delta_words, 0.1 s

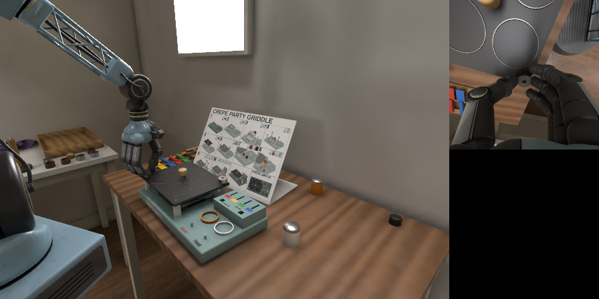R -286 364 830, -1 100 -2, -59 -2 -81, 23, tips 0 -24 175, 30 17 177, 0 22 179, -30 16 176. Base. Camera 484, -1 34 94, 100 3 0

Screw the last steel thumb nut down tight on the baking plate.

R up 1 away 1 tipaway 0 close 2i500500500r500500500 B500500500
